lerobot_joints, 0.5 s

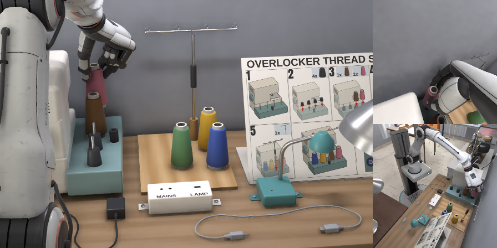R joints -12 24 85 -25 35 47, 797 169 204, 16 34 -93, 90 -44 -1, 32, tips 21 39 177, 33 93 178, 8 93 178, -14 61 79, -31 59 72. Torso joints 470. Base. Camera -580 -394 746, 88 21 -43, 23 -97 -1
{"j1.pos": -12.2, "j2.pos": 23.8, "j3.pos": 85.4, "j4.pos": -24.7, "j5.pos": 35.4, "j6.pos": 47.4, "grip.pos": 24, "thumb_x.pos": 21.3, "thumb_y.pos": 39.4, "thumb_z.pos": 176.6, "index_x.pos": 33.3, "index_y.pos": 92.7, "index_z.pos": 177.7, "middle_x.pos": 8.3, "middle_y.pos": 93.2, "middle_z.pos": 177.8, "ring_x.pos": -14.1, "ring_y.pos": 61.2, "ring_z.pos": 79.5, "little_x.pos": -31.2, "little_y.pos": 59.1, "little_z.pos": 72.3, "t1.pos": 469.8, "forward.pos": 0.0, "left.pos": 0.0, "turn_left.pos": 0.0}

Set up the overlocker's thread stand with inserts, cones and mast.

{"j1.pos": -12.2, "j2.pos": 25.8, "j3.pos": 89.3, "j4.pos": -26.4, "j5.pos": 28.6, "j6.pos": 53.2, "grip.pos": 13, "thumb_x.pos": 22.5, "thumb_y.pos": 53.7, "thumb_z.pos": 172.7, "index_x.pos": 32.3, "index_y.pos": 85.9, "index_z.pos": 175.8, "middle_x.pos": 9.0, "middle_y.pos": 86.5, "middle_z.pos": 175.9, "ring_x.pos": -14.5, "ring_y.pos": 60.9, "ring_z.pos": 79.6, "little_x.pos": -30.6, "little_y.pos": 59.0, "little_z.pos": 72.3, "t1.pos": 469.9, "forward.pos": -0.2, "left.pos": 0.0, "turn_left.pos": 0.0}
